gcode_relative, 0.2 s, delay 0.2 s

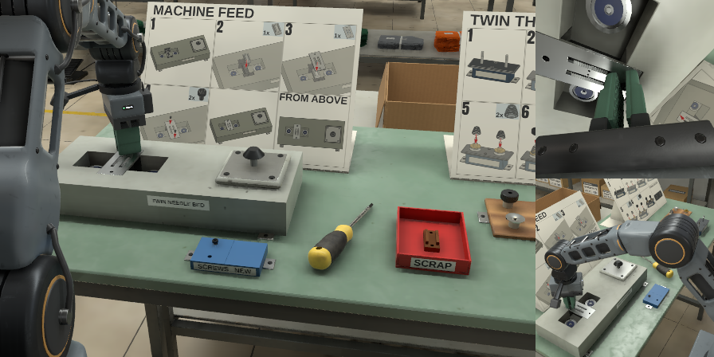R 576 71 74, -1 0 -100, 85 53 -1, 8. Base. Camera -324 -314 516, 87 13 -48, 15 -99 -1

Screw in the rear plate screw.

G91 G1 X-0.3 Y0.3 Z0.0 A0.0 B0.0 C-25.2 S0.0
